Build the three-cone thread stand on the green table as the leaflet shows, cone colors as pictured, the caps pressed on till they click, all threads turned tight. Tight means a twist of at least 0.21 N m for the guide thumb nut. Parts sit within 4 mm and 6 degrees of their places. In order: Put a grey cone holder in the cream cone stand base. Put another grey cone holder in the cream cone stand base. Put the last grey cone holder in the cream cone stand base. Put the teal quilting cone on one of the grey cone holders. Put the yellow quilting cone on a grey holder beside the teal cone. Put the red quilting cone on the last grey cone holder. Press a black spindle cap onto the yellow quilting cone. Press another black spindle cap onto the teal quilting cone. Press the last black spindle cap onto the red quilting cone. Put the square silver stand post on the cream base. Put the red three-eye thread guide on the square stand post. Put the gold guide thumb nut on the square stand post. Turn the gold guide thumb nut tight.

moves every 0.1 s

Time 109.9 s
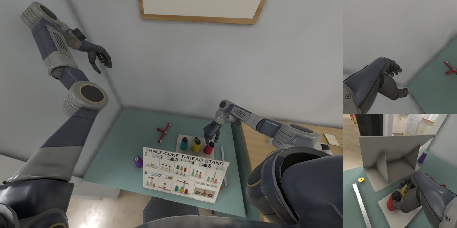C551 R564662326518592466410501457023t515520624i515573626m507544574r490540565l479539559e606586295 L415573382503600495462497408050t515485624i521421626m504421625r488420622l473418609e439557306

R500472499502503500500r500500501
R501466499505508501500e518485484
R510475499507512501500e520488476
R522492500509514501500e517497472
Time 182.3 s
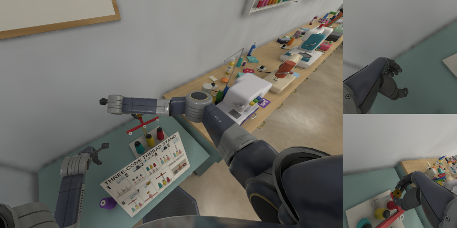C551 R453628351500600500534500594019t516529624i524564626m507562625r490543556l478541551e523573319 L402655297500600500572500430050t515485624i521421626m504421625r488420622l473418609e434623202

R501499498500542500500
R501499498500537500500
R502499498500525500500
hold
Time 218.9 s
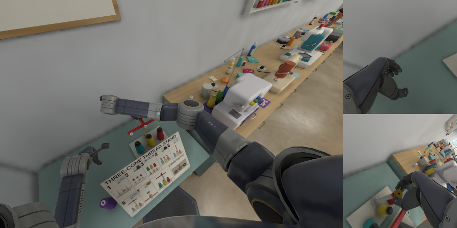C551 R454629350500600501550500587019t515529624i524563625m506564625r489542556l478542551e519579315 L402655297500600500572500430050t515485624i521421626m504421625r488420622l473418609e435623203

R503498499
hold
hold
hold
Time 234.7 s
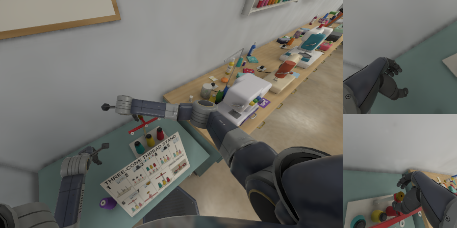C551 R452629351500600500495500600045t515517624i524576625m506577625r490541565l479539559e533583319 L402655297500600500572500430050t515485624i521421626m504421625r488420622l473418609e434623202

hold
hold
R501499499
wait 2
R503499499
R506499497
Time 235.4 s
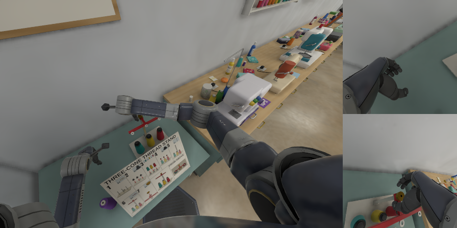C551 R453629351500600500495500600044t515517624i524576625m506577625r490541566l479539560e533583319 L402655297500600500572500430050t515485624i521421626m504421625r488420622l473418609e434623202

R509499496
R509499497
R507499498500496500500
R504499499500489500500
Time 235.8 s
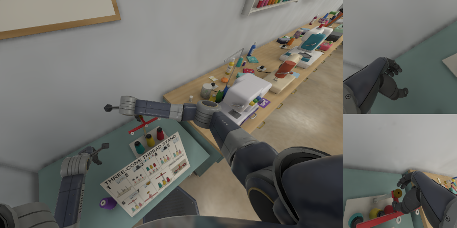C551 R455628350500600500490500600044t515517624i524576625m506577625r490541566l479539560e536584320 L402655297500600500572500430050t515485624i521421626m504421625r488420622l473418609e434623203

R502500500500480500500
R501500499500469500500e528500504
R502499499500462500500
R502499499500459500500
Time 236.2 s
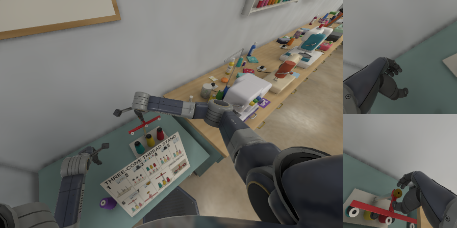C551 R455629350501600500444500583044t515517624i523576625m506577625r490541566l479539560e547584321 L402655297500600500572500430050t515485624i521421626m504421625r488420622l473418609e434623203

R501500499500459500500e525498501
R501499499499460501500
R501498500500467501500
R500498500500483501500
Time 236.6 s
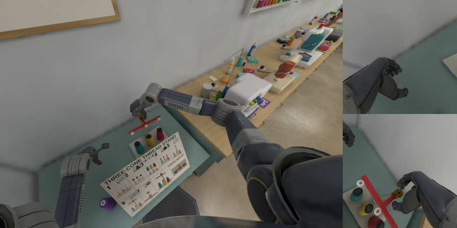C551 R455629350500600501410500543044t515517624i523576625m506577625r490541566l479539560e555584322 L402655297500600500572500430050t515485624i521421626m504421625r488420622l473418609e434623202

hold
hold
hold
R501500500t500505500i500495500m500496500
R501500501
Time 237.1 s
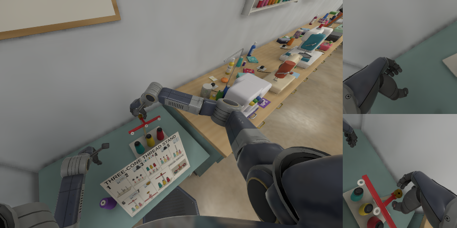C551 R455629351500600500409500542042t515518624i523575625m506575625r490541566l479539560e555584322 L402655297500600500572500430050t515485624i521421626m504421625r488420622l473418609e434623202

Ri500495500m500496500
Rt500504500i500495500m500496500
Ri500495500m500496500
Rt500504500i500495500m500496500
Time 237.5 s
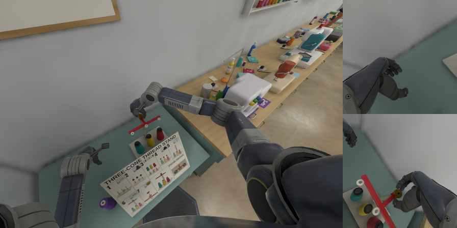C551 R455629351500600500409500542030t515523624i523568625m506570625r490541566l479539560e555584322 L402655297500600500572500430050t515485624i521421626m504421625r488420622l473418609e434623202

Rt500504500i500495500m500496500
Rt500504500i500495500m500496500
Rt500504500i500494500m500496500
Rt500499500i500499500m500496500
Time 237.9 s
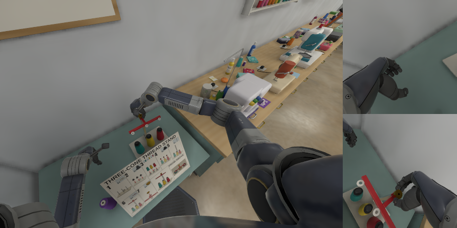C551 R455629351500600500409500542022t515527624i524563626m506565625r490541566l479539560e555584322 L402655297500600500572500430050t515485624i521421626m504421625r488420622l473418609e434623202

R500500500t500505499i500497499m500498500
R496500500t501516495i499492497m500495497r500500498l500500498
R492499500500502500500t502525492i498489496m499491496r500500497
R493499500500509500500t502519495i498491497m499492497l501500497
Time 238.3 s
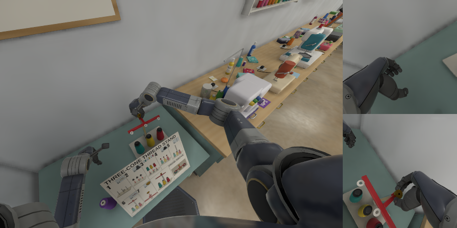C551 R453629351500600500410500543019t515529624i524561625m506565625r490541564l479539558e552583322 L402655297500600500572500430050t515485624i521421626m504421625r488420622l473418609e434623202

R498499500501517500500r500500497e494496502
R501499499501525500500m500491497r500500497l501501498
R501499499500529501500t504517495l500500498
R501499499500519501500t506520494i498490497m500489496r500500497l500500498
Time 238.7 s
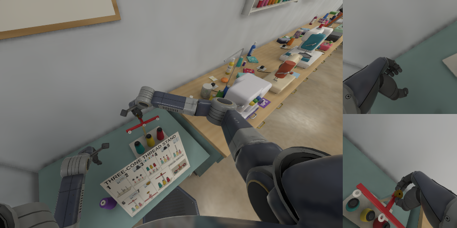C551 R452629351500600500430500571018t510530624i524561625m506565625r490541561l479540555e549583322 L402655297500600500572500430050t515485624i521421626m504421625r488420622l473418609e434623203

R501499500500507500500t509522492i498489496m500487494l500500498
R502499500t511525491i498488495m499486493r500501497l500501498
Ri497488496l500501498
Rt512525491i497489496m499486494r499501498l500501498
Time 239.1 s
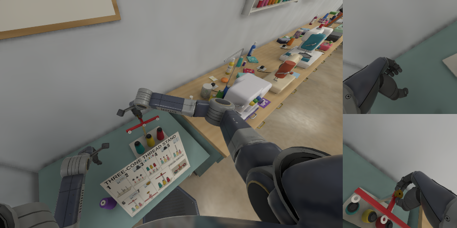C551 R452629351500600500434500575017t510530623i525559625m505565625r491541558l479541552e548583322 L402655297500600500572500430050t515485624i521421626m504421625r488420622l473418609e434623203

hold
R502499499501505500500
R502499500500514500500t513525491i497488495r500501499l500501499
R501499500500519500500e487497500
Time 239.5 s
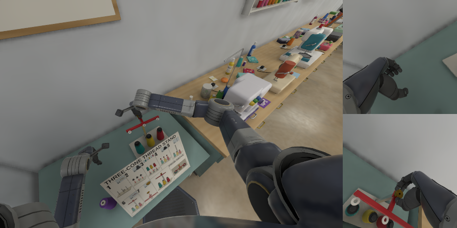C551 R452629351500600500441500581017t510530623i525560625m505565625r490542556l478541551e547583322 L402655297500600500572500430050t515485624i521421626m504421625r488420622l473418609e434623203

R501499499500521500500
R502499500500517500500
Rt515525490r500501500
hold
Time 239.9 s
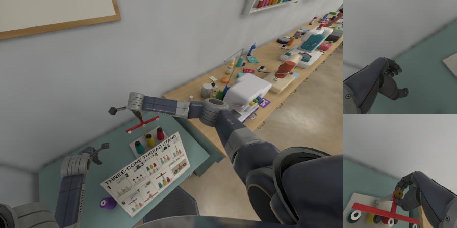C551 R452629351500600500460500592017t510530623i525560625m506565625r490543556l478542551e543583321 L402656297500600500572500430050t515485624i521421626m504421625r488420622l473418609e434623203

Rt516525490i497488495
hold
R502499499501504500500t517525491i496487495
R502499499501510500500
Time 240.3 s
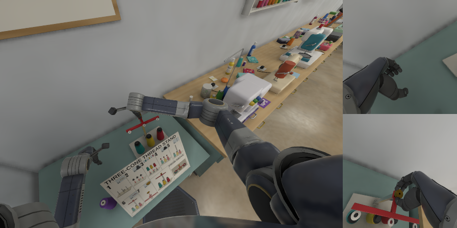C551 R452629351500600500462500592017t510530623i525560625m506565625r490543556l478542551e542583321 L402655297500600500572500430050t515485624i521421626m504421625r488420622l473418609e434623203

R502499499500514500500
R502499500500515500500t511526490i497487495m500484493
R501499498500511500500t493513495i500494498m500491497
Ri499492498
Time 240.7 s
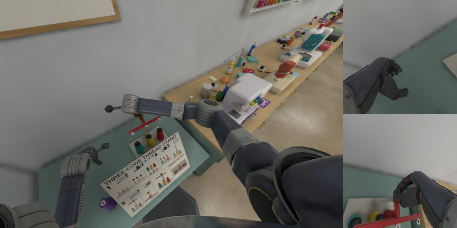C551 R453629352499600501481499598000t524545620i522554623m506557622r490543556l478542551e537583320 L402656297500600500572500430050t515485624i521421626m504421625r488420622l473418609e434623202

Rt494512495i499491497m500492498
Ri498489497m500491497
Rt496513494i498488496m500490496
R502499499500500500500t496514494
